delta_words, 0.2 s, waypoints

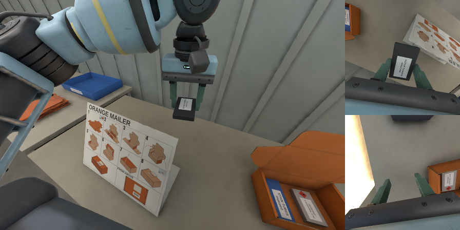R 630 407 -41, 0 100 0, -97 0 25, 61. L 37 182 263, 0 100 0, -98 0 20, 54. Base. Camera 534, 0 64 77, 100 0 0

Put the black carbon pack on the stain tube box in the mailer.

R right 0 tipaway 0 L right 0 tipaway 0 close 3 B491465497
